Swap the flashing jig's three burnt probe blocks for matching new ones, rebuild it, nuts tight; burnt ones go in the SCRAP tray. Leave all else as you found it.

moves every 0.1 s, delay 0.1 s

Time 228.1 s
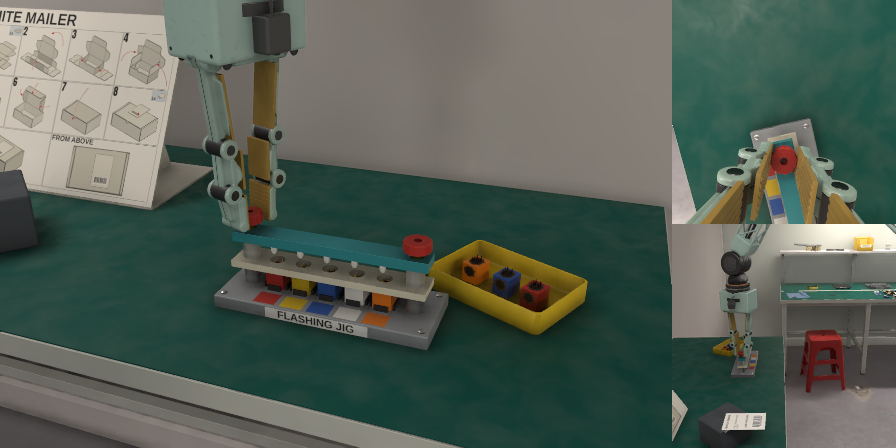C525 R476576429500600500573500569028e425398377

R500502500500540500500
R500502500500540500500
R500502500500540500500
R500502500500540500500
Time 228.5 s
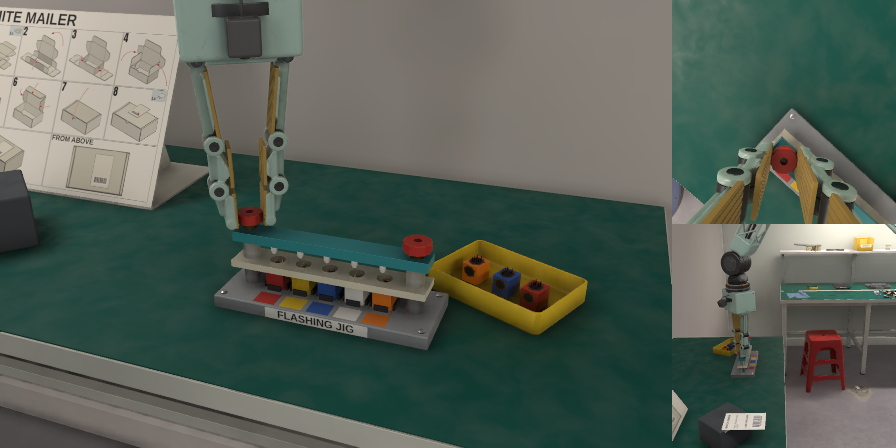C525 R476576429500600500599500515028e425398377

R500502500500540500500
R500502500500540500500
R500502500500538500500
R500502500500525500500
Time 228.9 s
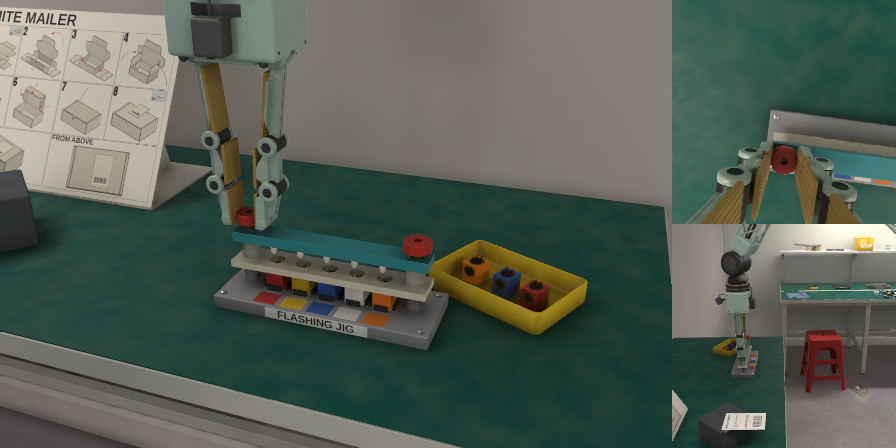C525 R476576429500600500590500457028e425398377

R500502500500510500500
hold
hold
R500500500
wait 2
